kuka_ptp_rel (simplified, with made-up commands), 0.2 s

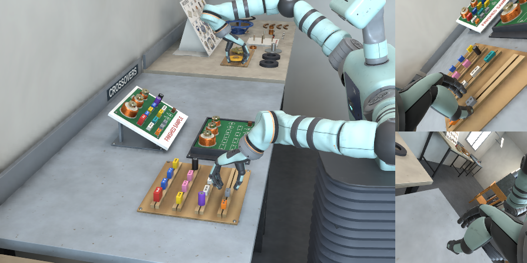R joints 133 76 -135 68 -115 152 -63, 471 -469 995, 0 0 -100, -100 0 0, 39, tips 12 13 105, 18 65 105, 3 65 105. L joints 68 99 -57 124 87 -58 60, 507 319 897, 0 0 -100, -98 18 0, 27, tips 12 -19 104, 20 -58 105, 6 -59 105. Torso joints 156. Base. Camera 541 1414 1538, 4 -91 -41, -100 -5 1

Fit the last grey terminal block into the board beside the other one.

L: PTP_REL {A1 0.13, A2 -0.11, A3 0.04, A4 0.18, A5 -0.04, A6 -0.29, A7 0.37}
